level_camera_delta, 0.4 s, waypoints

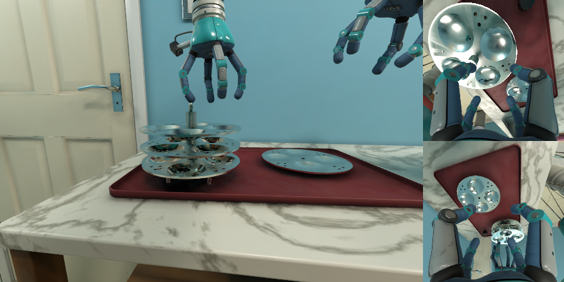R 261 -76 330, -32 94 10, -85 -25 -46, 80, tips 0 -47 123, 46 0 123, 0 46 123, -47 0 123. L 8 -18 365, 9 99 -6, -21 8 98, 75, tips 0 45 123, 46 0 123, 0 -44 124, -44 0 123. Base. Head 22 11. Camera 141, 0 20 98, 100 0 0

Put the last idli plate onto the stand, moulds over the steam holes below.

R515516546500499500501t500500500i500500500m500500500r500500500 L522508511500500499504t500501500i500500500m500497500r497500500 B500500500
